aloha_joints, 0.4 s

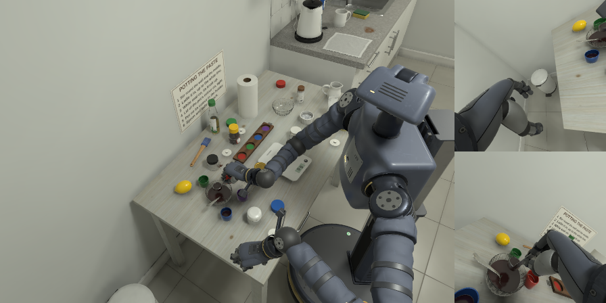R joints 34 11 -56 102 -33 -103 80, 575 -99 890, 45 -20 -87, 68 -55 48, 0, tips 16 41 124, 17 51 125, 6 45 62, -10 43 56, -22 42 51. L joints 65 77 -69 131 54 -67 54, 460 279 950, 0 0 -100, -100 9 0, 66, tips 15 -6 125, 24 -88 126, 7 -87 125, -10 -40 66, -21 -40 59. Torso joints 677. Base. Camera 441 720 1957, 9 -67 -73, -100 -6 -7
[1.128, 1.339, -1.207, 2.293, 0.946, -1.173, 0.950, 0.69, 0.015, -0.006, 0.125, 0.024, -0.088, 0.126, 0.007, -0.087, 0.125, -0.010, -0.040, 0.066, -0.021, -0.040, 0.059, 0.596, 0.192, -0.970, 1.788, -0.574, -1.804, 1.390, 0.00, 0.016, 0.041, 0.124, 0.017, 0.051, 0.125, 0.006, 0.045, 0.062, -0.010, 0.043, 0.056, -0.022, 0.042, 0.051, 0.677, 0.000, 0.000, 0.000]

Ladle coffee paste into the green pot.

[1.128, 1.338, -1.207, 2.294, 0.945, -1.175, 0.952, 0.69, 0.015, -0.006, 0.125, 0.024, -0.088, 0.126, 0.007, -0.087, 0.125, -0.010, -0.040, 0.066, -0.022, -0.040, 0.059, 0.559, 0.273, -0.962, 1.881, -0.550, -1.756, 1.373, 0.00, 0.021, 0.071, 0.109, 0.024, 0.018, 0.105, 0.006, 0.045, 0.062, -0.010, 0.043, 0.056, -0.021, 0.042, 0.051, 0.677, 0.000, 0.000, 0.000]
